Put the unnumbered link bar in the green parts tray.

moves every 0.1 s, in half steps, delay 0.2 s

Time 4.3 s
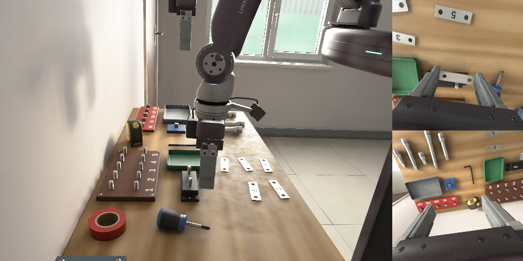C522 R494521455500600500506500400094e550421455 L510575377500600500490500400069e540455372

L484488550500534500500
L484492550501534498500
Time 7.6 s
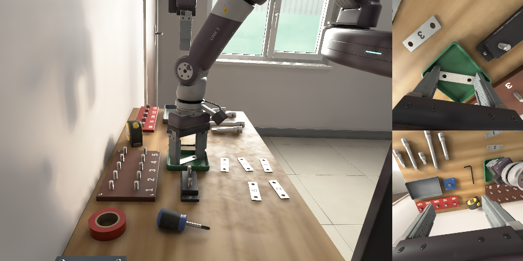C522 R494521456500600500506500400094e550421455 L501586410500600500422500437069e541474393

L501488498
L501472498500500500497
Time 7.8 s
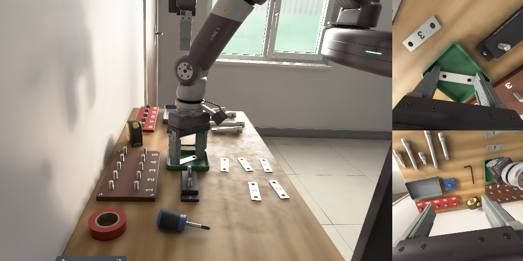C522 R494521456500600500506500400094e550421455 L501586411500600500422500437083e541474393

L501450498
L503430499
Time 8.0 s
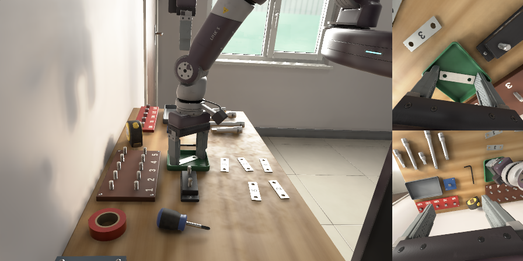C522 R494521456500600500506500400094e550421455 L501584410500600500422500437072e541472393

L503418499
L503422499
